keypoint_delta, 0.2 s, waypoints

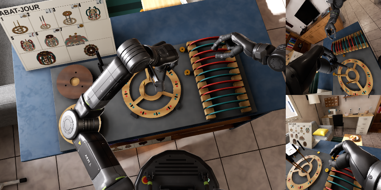R 269 929 425, -69 71 -10, -24 -10 97, 14, tips 15 32 124, 24 61 126, 6 61 125, -10 40 66, -21 39 60. L 68 857 332, 0 100 0, -85 0 -52, 4, tips 16 -37 124, 24 -56 125, 6 -56 125, -10 -43 56, -22 -42 51. Base. Camera 1165, -1 96 27, 100 1 0

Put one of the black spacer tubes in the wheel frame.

R500500500498500504501501496t500500500i500500500m500500500r500500500l500500500 L499543499503500501496500497t500490497i499504499m500505497r499501501l501500500 B500500500
